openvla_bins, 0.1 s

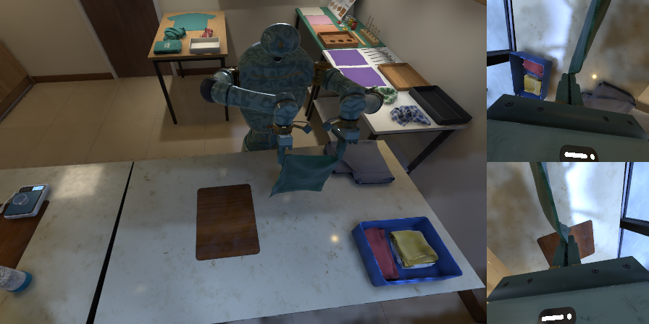R 141 -9 831, 3 83 56, 9 56 -83, 3. L 369 -29 838, 4 83 56, -9 -55 83, 2. Base. Camera 981, -1 -61 -79

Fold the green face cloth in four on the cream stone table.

128 128 128 128 128 128 10 128 128 128 128 128 128 0 128 128 128
